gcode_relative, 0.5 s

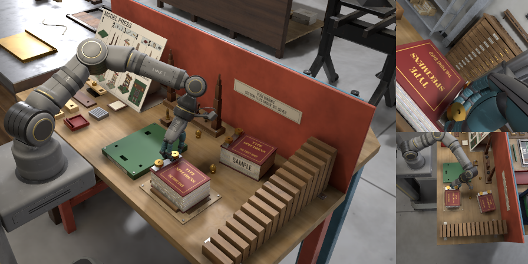R 374 -238 978, 0 0 -100, -100 -7 0, 26, tips 13 20 105, 18 58 105, 3 58 105. Base. Camera -235 -949 1765, 56 57 -60, 72 -69 3

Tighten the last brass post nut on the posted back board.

G91 G1 X-0.2 Y0.2 Z0.3 A-0.1 B-0.1 C47.2 S30.8
M100 (index) -0.1 1.4 -0.1
M100 (middle) 0.0 1.3 0.0
